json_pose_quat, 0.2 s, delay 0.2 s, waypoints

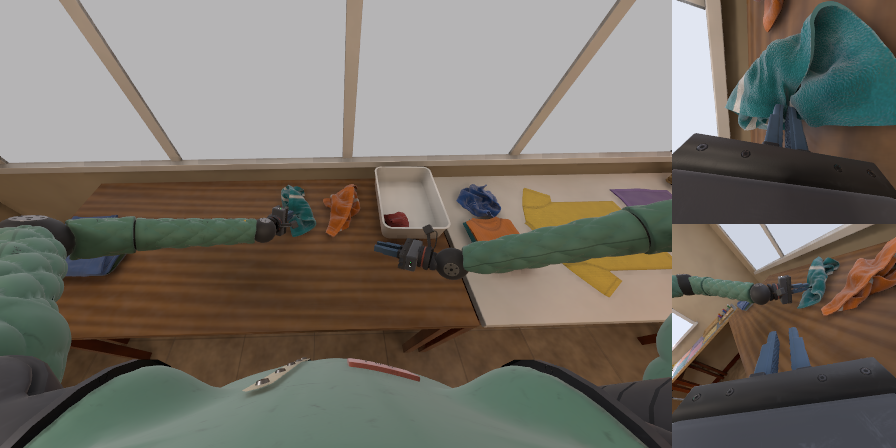R 514 -139 185, 41 88 -23, 79 -47 -40, 15. L 771 200 40, 80 -27 -53, -50 17 -85, 5. Base. Head 0 52. Camera 137 -1 794, 61 0 -79, 0 -100 0
{"right": {"position": [0.514, -0.139, 0.185], "rotation": [0.438, -0.736, -0.272, -0.440], "gripper": 0.015}, "left": {"position": [0.771, 0.200, 0.040], "rotation": [0.283, -0.509, 0.710, -0.395], "gripper": 0.005}, "base": [0.000, 0.000, 0.000], "head": [0.000, 0.908]}

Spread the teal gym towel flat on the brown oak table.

{"right": {"position": [0.515, -0.139, 0.185], "rotation": [0.440, -0.735, -0.273, -0.438]}, "left": {"position": [0.770, 0.201, 0.040], "rotation": [0.284, -0.510, 0.711, -0.392], "gripper": 0.007}, "base": [0.000, -0.001, 0.000], "head": [0.002, 0.907]}
